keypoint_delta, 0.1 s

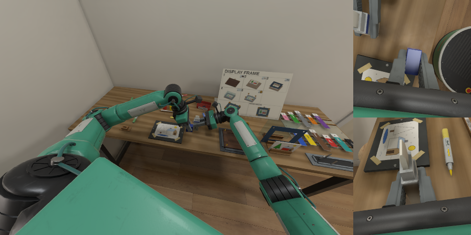R 111 532 496, -90 43 8, 9 1 100, 18. L 66 467 409, 39 92 -3, -10 1 -100, 18. Base. Head 28 44. Camera 588, 0 70 72, 100 0 0

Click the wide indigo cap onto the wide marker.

R500500500502500518499500482 L511459517501499519498499482 B500500500
